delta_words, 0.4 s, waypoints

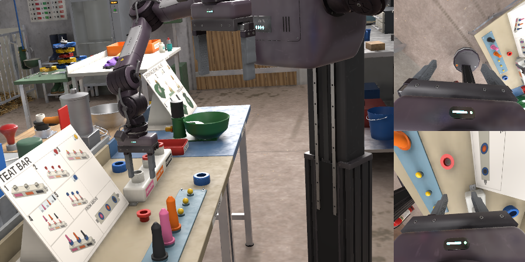R -211 527 1412, 0 100 0, -95 0 31, 58. L 37 157 913, 0 100 0, -64 0 77, 110. Base. Camera 639, -3 28 96, 100 9 0

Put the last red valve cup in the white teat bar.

R right 3 down 19 near 78 ccw 7 L right 0 tipaway 0 B500500500
